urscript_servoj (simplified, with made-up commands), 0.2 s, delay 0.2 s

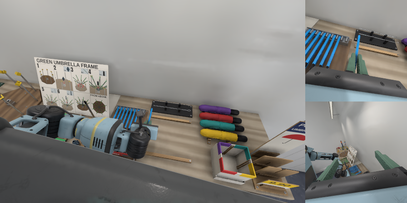R joints 53 48 1 113 -63 68 -28, 435 -236 539, 31 95 -7, 95 -31 4, 110. L joints 64 34 -97 117 -5 -86 -81, 442 124 78, 79 5 -61, 7 -100 0, 7. Torso joints 498. Base. Head 14 49. Camera 115 19 639, 63 16 -76, 25 -97 0
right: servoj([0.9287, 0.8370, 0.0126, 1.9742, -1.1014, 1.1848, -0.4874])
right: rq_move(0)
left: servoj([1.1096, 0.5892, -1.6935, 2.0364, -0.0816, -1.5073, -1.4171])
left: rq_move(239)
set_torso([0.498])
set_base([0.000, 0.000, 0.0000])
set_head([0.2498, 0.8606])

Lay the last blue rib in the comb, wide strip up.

right: servoj([0.9318, 0.8381, 0.0130, 1.9743, -1.1007, 1.1852, -0.4861])
left: servoj([1.1159, 0.7480, -1.7305, 2.0884, -0.1183, -1.4059, -1.3858])
left: rq_move(255)
set_head([0.2488, 0.8585])
